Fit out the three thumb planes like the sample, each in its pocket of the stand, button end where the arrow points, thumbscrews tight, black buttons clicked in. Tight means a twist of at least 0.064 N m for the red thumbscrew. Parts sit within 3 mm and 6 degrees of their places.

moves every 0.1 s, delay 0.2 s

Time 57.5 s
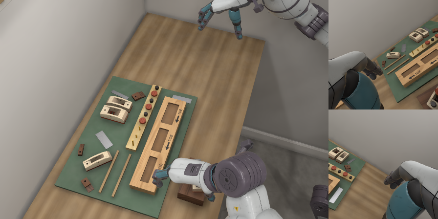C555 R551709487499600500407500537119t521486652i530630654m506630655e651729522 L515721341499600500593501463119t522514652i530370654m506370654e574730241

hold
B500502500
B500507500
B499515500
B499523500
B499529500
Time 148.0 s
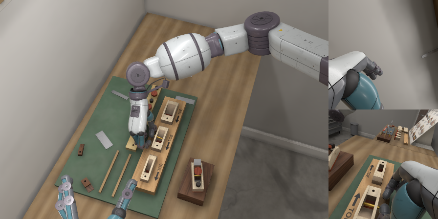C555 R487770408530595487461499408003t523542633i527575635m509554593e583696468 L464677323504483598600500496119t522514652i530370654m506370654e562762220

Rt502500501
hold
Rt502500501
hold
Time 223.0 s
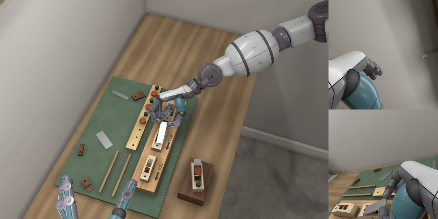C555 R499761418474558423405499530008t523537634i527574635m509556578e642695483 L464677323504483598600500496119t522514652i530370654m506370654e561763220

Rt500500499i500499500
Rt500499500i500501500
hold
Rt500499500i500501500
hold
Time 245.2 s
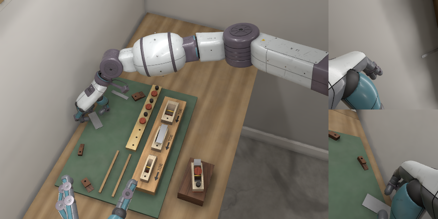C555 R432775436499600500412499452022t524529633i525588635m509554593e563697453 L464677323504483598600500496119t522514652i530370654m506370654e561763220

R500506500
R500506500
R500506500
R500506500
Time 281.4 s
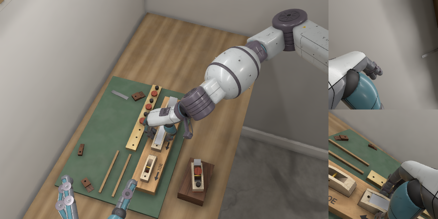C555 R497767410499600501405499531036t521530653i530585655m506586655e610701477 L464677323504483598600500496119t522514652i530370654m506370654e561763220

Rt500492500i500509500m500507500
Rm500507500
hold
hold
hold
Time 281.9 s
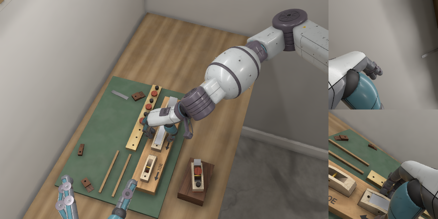C555 R497767410499600501405499531052t521522653i530594655m506594655e610701477 L464677323504483598600500496119t522514652i530370654m506370654e561763220

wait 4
R500497500e498496501
R500493500e498494502
R500487500e498493502
R501483499e498493502
R501480499e498492502
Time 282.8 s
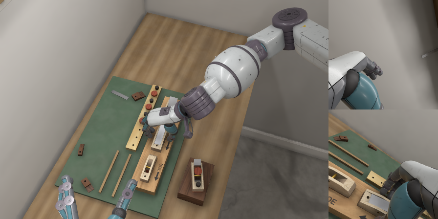C555 R497764410499600501405499531052t521522653i530594655m506594655e610699478 L464677323504483598600500496119t522514652i530370654m506370654e561763220

R500481500e498492502
R500485500500500499500
R500491500
R500495500
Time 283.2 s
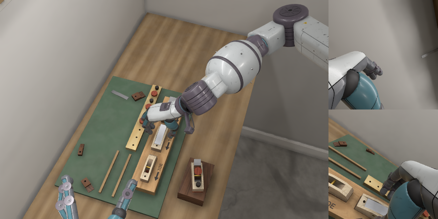C555 R497757410499600501405499531052t521522653i530594655m506594655e609696479 L464677323504483598600500496119t522514652i530370654m506370654e561763220

hold
R500500500
hold
Ri499500500
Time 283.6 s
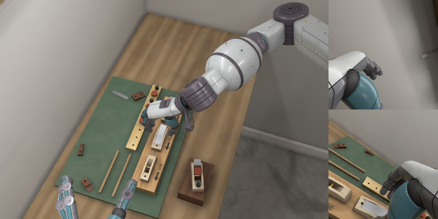C555 R497755410500600501405500531052t521522653i530594655m506594655e609696479 L464677323504483598600500496119t522514652i530370654m506370654e561763220

Rt500496501i498505501m500495497
Rt500486502i496517502m501478485
Rt500474501i494526500m502463461
Rt501471498i494525497m502468450
Rt501478497i495519496m502483460
Rm501496480
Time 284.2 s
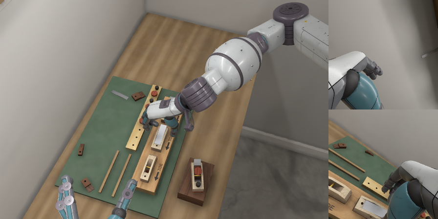C555 R497755410500600501405500531067t521502655i525615656m507563628e609696479 L464677323504483598600500496119t522514652i530370654m506370654e561763220

Rm501498492
Rm500500494
hold
R500500501t499505501i500498500
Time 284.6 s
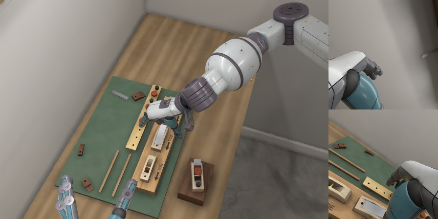C555 R497755410500600501405500531085t522487652i522630653m509554596e609696479 L464677323504483598600500496119t522514652i530370654m506370654e561763220

R501503505501500500500t500509501i500495501
R503506510503500499500t500512501i500493501
R504512514504500499500t500512500i500491501
R504514515504500499500t500511500i500490501
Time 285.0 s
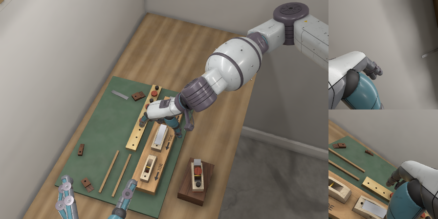C555 R497756411500600502405500531077t521493653i522626653m508554593e610696479 L464677323504483598600500496119t522514652i530370654m506370654e561763220

R504514511503500499500t500511500i500489500
R502510506502500499500t500510499i500489500
R500506502t500510495i499489500
Rt502511487i500490494
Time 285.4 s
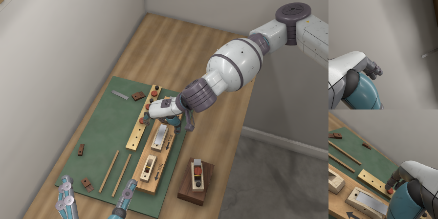C555 R499761416502600506405500531056t522507653i522613654m508554593e612697479 L464677323504483598600500496119t522514652i530370654m506370654e561763220

Rt502511482i501489489
Ri503490484
Rt501507492i503491486
Rt500508498i502491492
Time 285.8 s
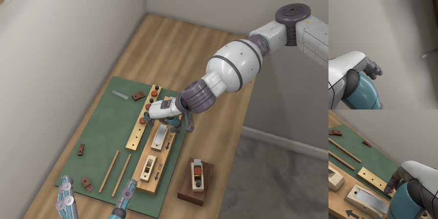C555 R499762417502600507405500531034t524522638i522597646m508554593e612697479 L464677323504483598600500496119t522514652i530370654m506370654e561763220

Rt500510499i501491497
Ri501490499
Ri500495500
Rt501500500i500495500
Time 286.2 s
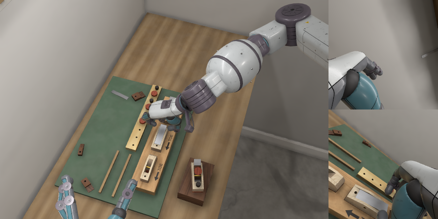C555 R499762417502600507405500531019t524531634i525586635m508554593e612697479 L464677323504483598600500496119t522514652i530370654m506370654e561763220

Rt500499500i500498500
Rt500501500
Rt500503500i500499500
Rt500501499i500498499m500500499
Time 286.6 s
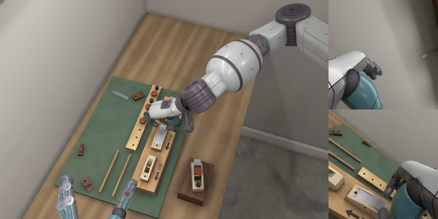C555 R499762417502600507405500531014t524533633i526580635m508554593e612697479 L464677323504483598600500496119t522514652i530370654m506370654e561763220

Rt500501500i500499500
hold
Rt500502499i500498499m500500499
Rt500501500i500501500m500500501
Rt500501500i500501500m500500501
Ri500501501m500500501
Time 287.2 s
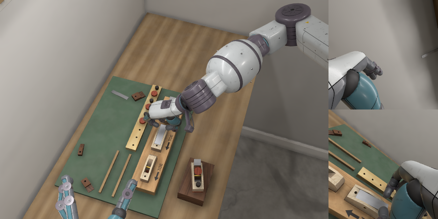C555 R499762417502600507405500531010t524536633i526579635m508554593e612697479 L464677323504483598600500496119t522514652i530370654m506370654e561763220

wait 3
R501501500t500499500i500502500
R501503500
R501505500
R500506500500500501500
R500506501
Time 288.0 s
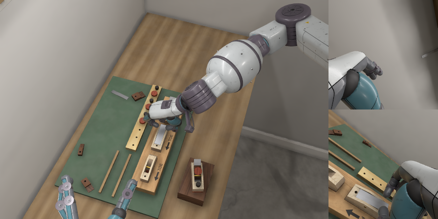C555 R499763417502600507405500531012t524536633i526582636m508554593e612697479 L464677323504483598600500496119t522514652i530370654m506370654e561763220

R500506501
R500505500
R500505499
hold
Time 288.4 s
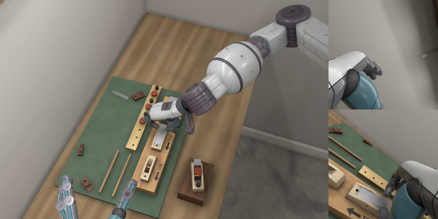C555 R499765417501600507405499531012t524536633i526582636m508554593e612698479 L464677323504483598600500496119t522514652i530370654m506370654e561763220

R500500500
Ri499500500
hold
Ri499500500
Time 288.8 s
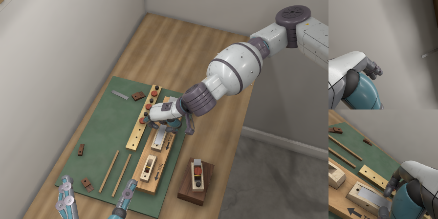C555 R499766417501600507405499531012t524535633i526581635m508554593e612699479 L464677323504483598600500496119t522514652i530370654m506370654e561763220

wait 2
Rt500501500i500499500
R501500500t500505500i501495500
hold
Ri501495500
Ri500495500
R500500500t500498499i500498499m500500499
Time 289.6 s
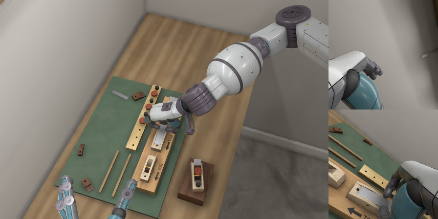C555 R499766417501600507405499531007t524539633i527577635m508554593e613699479 L464677323504483598600500496119t522514652i530370654m506370654e561763220

Rt500502498i500496498m500500497
Rt500506496i501494496m500499496
Rt501507497i501494497m500500496
Rt501509497i502492497m500500496
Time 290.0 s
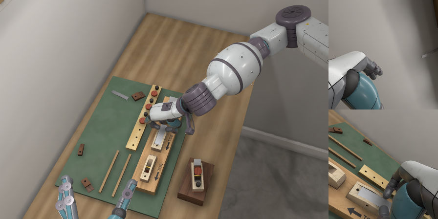C555 R499766417501600507405499531007t524538633i526576635m508554591e613699479 L464677323504483598600500496119t522514652i530370654m506370654e561763220

Rm500500496
Rm500500496
Ri501491496m500500496
Rm500500496
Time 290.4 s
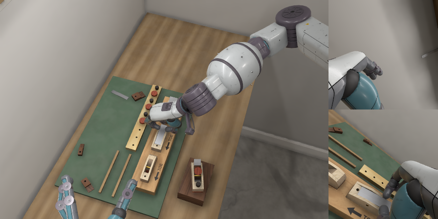C555 R499766417501600507405499531006t525539633i527576636m508554586e613699479 L464677323504483598600500496119t522514652i530370654m506370654e561763220

hold
Rm500500497
R500498500
R500496501501500499500m500501498
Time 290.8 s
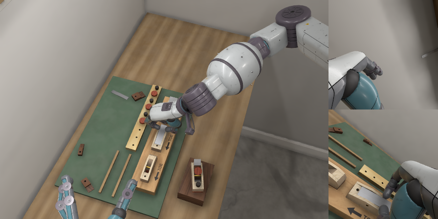C555 R499766417501600507405499531006t524539633i527576636m508554582e613699479 L464677323504483598600500496119t522514652i530370654m506370654e561763220

R500492502503500499500
R501490502505500498500m500502498
R501488502509500497500
R501487503511500496500
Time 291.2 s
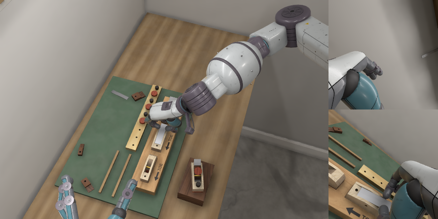C555 R499764418502600510405499531007t524538634i527576636m508555579e611698479 L464677323504483598600500496119t522514652i530370654m506370654e561763220

R500487503512500496500
R500487503512500496500
R501489502510500497500
R501491502508500497500
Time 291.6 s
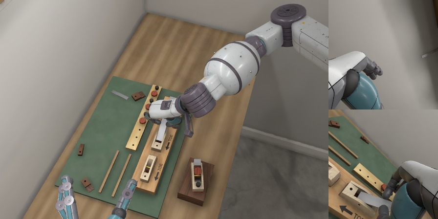C555 R500758420508596526405499531008t524538634i527576635m508556578e605696477 L464677323504483598600500496119t522514652i530370654m506370654e561763220

hold
hold
hold
hold
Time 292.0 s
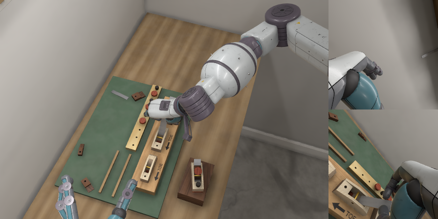C555 R500755420510594533405499531008t524538634i527576635m508556578e602695477 L464677323504483598600500496119t522514652i530370654m506370654e561763220

R500503500
R500506499499500501500
R500510498498500501500e503501501
R499510498497500501500
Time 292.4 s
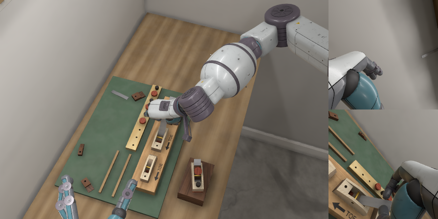C555 R500757420510594532405499531008t524538634i527576635m508556578e602696477 L464677323504483598600500496119t522514652i530370654m506370654e561763220

R499510498497500501500
R499510497497500501500
R499508498497500501500
R499506497497500501500
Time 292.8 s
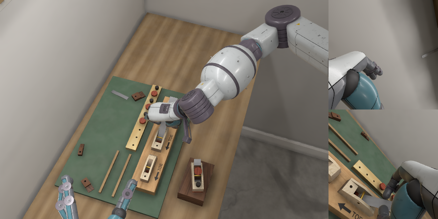C555 R500761419509595529405499531008t524538634i527576635m508556578e603697476 L464677323504483598600500496119t522514652i530370654m506370654e561763220

R500505498498500501500
R500504498
R500502499499500501500
hold
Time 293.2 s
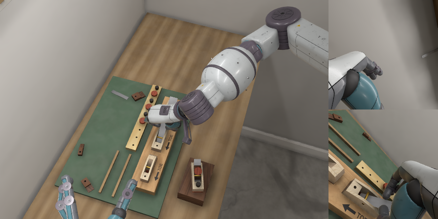C555 R499763418508596526405499531008t524538634i527576635m508556578e604698476 L464677323504483598600500496119t522514652i530370654m506370654e561763220

R500500500
hold
Rt500506497i501494497
Rt500502499i500498499
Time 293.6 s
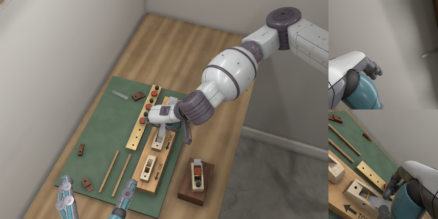C555 R499763418507597525405499531008t524538634i527576635m508556578e604699476 L464677323504483598600500496119t522514652i530370654m506370654e561763220

Rt500499500i500501500
hold
Rt500498500i500501500
Rt500497500i500504500m500499504
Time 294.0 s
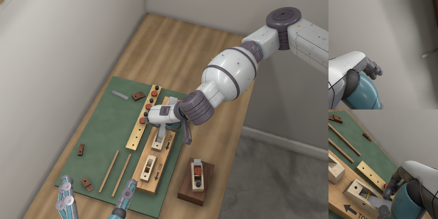C555 R499763418507597525405499531008t524538633i527577635m508556578e604699476 L464677323504483598600500496119t522514652i530370654m506370654e561763220

Rt500496500i499505500m500498508
Rm500498509
Rm500499509
Rm500500507
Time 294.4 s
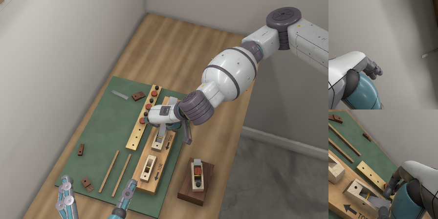C555 R499763418507597525405499531013t524534633i526581636m508554585e604699476 L464677323504483598600500496119t522514652i530370654m506370654e561763220

hold
hold
R500497500t500501500i500499500m500500501
R499493500t500503499i501497499
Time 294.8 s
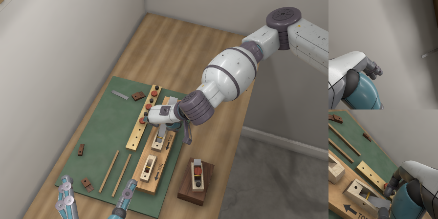C555 R499763418507597525405499531014t524534633i526582636m508554592e604699476 L464677323504483598600500496119t522514652i530370654m506370654e561763220

R497487503499498499500t500501500i500498500
R494485506499495499500t500501499i500498499
R488485513498491498500t500504499i500496499m500500498
R483488519496487497500t500501500i500499500m500500501e509482509
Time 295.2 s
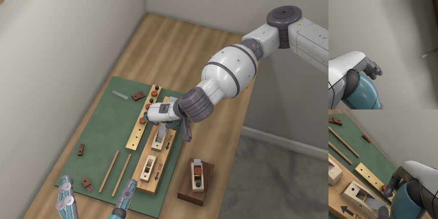C555 R498759419507597525404500528011t524536633i526580635m508554592e604696477 L464677323504483598600500496119t522514652i530370654m506370654e561763220

R479488525495484497500t500501500i500498500m500501500e511479509
R477490526495482497500t500499501i500502501m500500501
R476491527495481498500
R476494527494481498500m500500501
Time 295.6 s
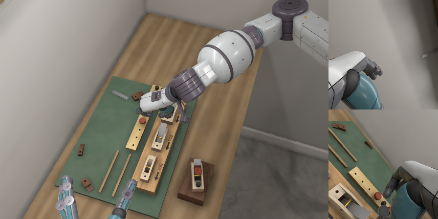C555 R490754428507597521400505507009t524537633i526578635m508554592e607689480 L464677323504483598600500496119t522514652i530370654m506370654e561763220

R476497527494481498500
R476500527494481498500
R476502527495481499500
R476503526495481499500
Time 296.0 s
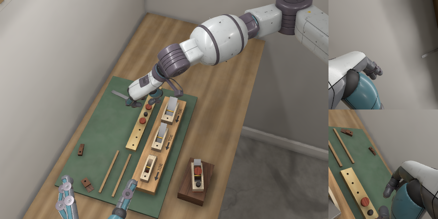C555 R480752438505599516403508479010t524537633i526579635m508554593e607685481 L464677323504483598600500496119t522514652i530370654m506370654e561763220

R476503526495482499500
R476503526495482499500e480502493
R476506526496481500500e476505491
R476510527496481500500e471509487
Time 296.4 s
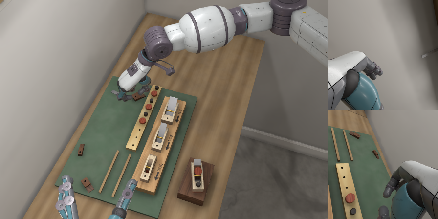C555 R470753448503599510412508454010t524537633i526579635m508554593e600686479 L464677323504483598600500496119t522514652i530370654m506370654e561763220

R476516527496481500500
R475520526497481500500
R477526524497482500500
R478526524497483500500
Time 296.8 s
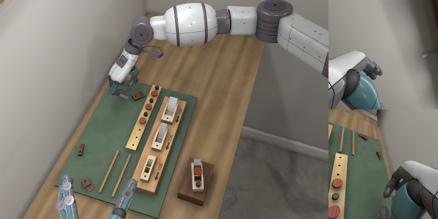C555 R460759459501600505428504431010t524537633i526579635m508554593e587691472 L464677323504483599600500496119t522514652i530370654m506370654e561763220

R481522521498485500500
R484521516499487500500
R487519513500490500500
R491515509501493500500
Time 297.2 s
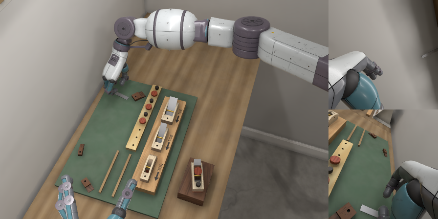C555 R452769468500600500444500417010t524537633i526579635m508554593e567696457 L464677323504483599600500496119t522514652i530370654m506370654e561763220

R495511505
R499506503
R500502502501500500500
hold
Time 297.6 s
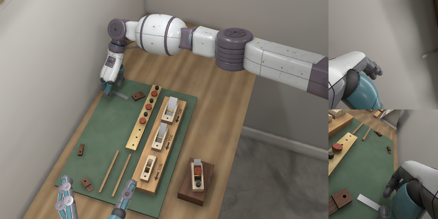C555 R450774470499600500450499414010t524537633i526579635m508554593e556695447 L464677323504483598600500496119t522514652i530370654m506370654e561763220

hold
R500501500
R500503500
R500505500
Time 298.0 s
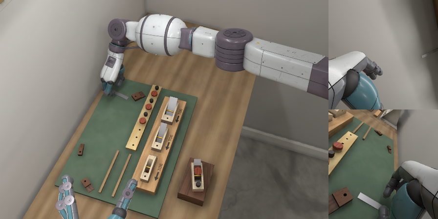C555 R450774470499600500450500414010t524537633i526579635m508554593e556695447 L464677323504483598600500496119t522514652i530370654m506370654e561763220

R500506499
R499506499500499499500
R499506500
R498505499
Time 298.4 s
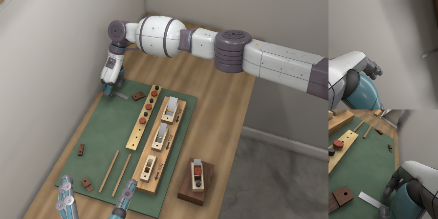C555 R450777470500600500450500413010t524537633i526579635m508554593e553696444 L465677323504483599600500496119t522514652i530370654m506370654e561763220

R500506500
R500505500
R500506501
R499505500
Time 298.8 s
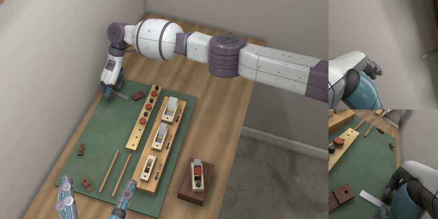C555 R450779470500600500450500413010t524537633i526579635m508554593e549695439 L464677323504483598600500496119t522514652i530370654m506370654e561763220

R500506499
R501506499
R500500500500500500500
hold
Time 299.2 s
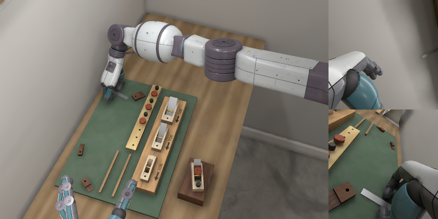C555 R449781470500600500450500413010t524537633i526579635m508554593e546695435 L464677323504483598600500496119t522514652i530370654m506370654e561763220

hold
hold
Ri499501500
hold
Rt500501500i499500500
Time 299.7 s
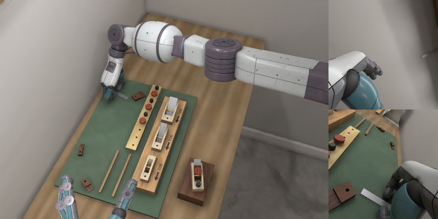C555 R449781470500600500450500413010t524537633i526580635m508554593e546695435 L464677323504483598600500496119t522514652i530370654m506370654e561763220

Rt500504500i501496500
Rt500505500i501495500
Ri501495500
Ri500495500
Rt499502500i500495500
Rt499503500i500495500
